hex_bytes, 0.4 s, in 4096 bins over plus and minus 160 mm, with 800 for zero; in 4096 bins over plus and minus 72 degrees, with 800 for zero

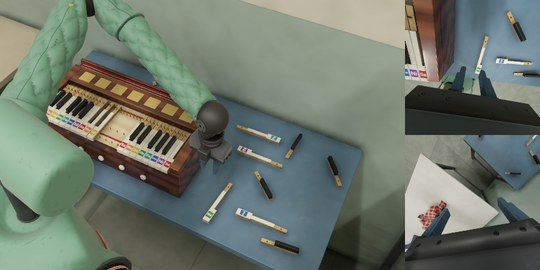R 557 806 614, -1 100 0, -40 0 92, 110. L 30 1076 800, -1 100 0, 84 1 -54, 30. Camera 1243, 1 76 65, 100 -1 0

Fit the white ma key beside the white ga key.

8048087FC800800800000806966BA1807808807B90
